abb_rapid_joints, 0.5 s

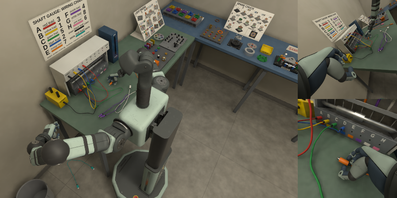R joints 98 36 0 74 -40 -6 -19, 551 -304 860, -3 52 -85, 100 6 0, 13, tips 14 21 91, 14 58 92, 5 37 63, -8 34 55. L joints 170 44 -38 119 -38 -36 -70, 393 301 1102, 5 -41 -91, -67 66 -34, 14, tips 14 -21 90, 14 -58 91, 6 -37 62, -8 -34 55. Torso joints 807. Base. Camera -243 515 2106, 28 -55 -79, -83 -55 8
T_ROB_R: MoveAbsJ [98.1,36.4,0.3,73.8,-40.0,-5.9,-18.7], vmax, fine, tool0;
T_ROB_R: g_MoveTo 13.3;
T_ROB_R: Set_thumb [14.3,21.4,90.8];
T_ROB_R: Set_index [14.4,57.9,91.8];
T_ROB_R: Set_middle [5.0,36.7,62.6];
T_ROB_R: Set_ring [-8.4,33.6,55.4];
T_ROB_L: MoveAbsJ [169.6,44.5,-37.8,118.5,-37.5,-35.9,-70.0], vmax, fine, tool0;
T_ROB_L: g_MoveTo 13.5;
T_ROB_L: Set_thumb [13.8,-21.2,90.2];
T_ROB_L: Set_index [14.1,-57.6,91.5];
T_ROB_L: Set_middle [5.6,-37.0,61.9];
T_ROB_L: Set_ring [-8.4,-33.6,55.5];
Set_torso [807.3];
Set_base [0.0,0.0,0.0];

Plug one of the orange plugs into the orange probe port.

T_ROB_R: MoveAbsJ [97.5,36.1,0.6,73.3,-39.9,-5.8,-18.5], vmax, fine, tool0;
T_ROB_R: g_MoveTo 12.2;
T_ROB_R: Set_thumb [14.7,22.3,90.5];
T_ROB_R: Set_index [14.5,56.4,91.3];
T_ROB_R: Set_middle [4.7,36.3,63.2];
T_ROB_R: Set_ring [-8.4,33.6,55.5];
T_ROB_L: MoveAbsJ [169.5,44.5,-37.6,118.3,-37.5,-35.9,-69.9], vmax, fine, tool0;
T_ROB_L: g_MoveTo 13.4;
T_ROB_L: Set_thumb [13.9,-21.3,90.3];
T_ROB_L: Set_index [14.3,-58.3,91.4];
T_ROB_L: Set_middle [5.6,-36.4,61.6];
T_ROB_L: Set_ring [-8.6,-33.7,55.7];
Set_base [0.0,0.1,0.0];
